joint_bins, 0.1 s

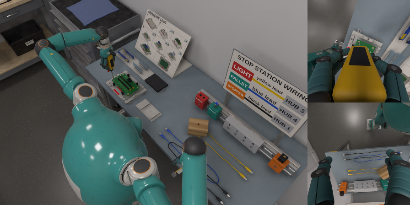R joints 94 126 -45 143 138 -100 -42, 170 -330 292, 1 0 -100, 0 100 0, 126, tips 0 -75 146, 12 74 147, -12 74 147. L joints 86 120 -82 114 -72 82 34, 293 507 172, -1 0 -100, 92 38 -1, 35, tips 0 27 145, 12 -26 146, -12 -25 146. Torso joints 483. Base. Camera -109 -533 1206, 34 50 -80, 79 -61 -4

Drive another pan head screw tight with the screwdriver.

128 128 128 128 128 128 128 255 128 128 128 128 128 128 128 128 128 128 128 128 128 128 127 128 41 128 128 128 128 128 128 128 128 128 128 128 128 128
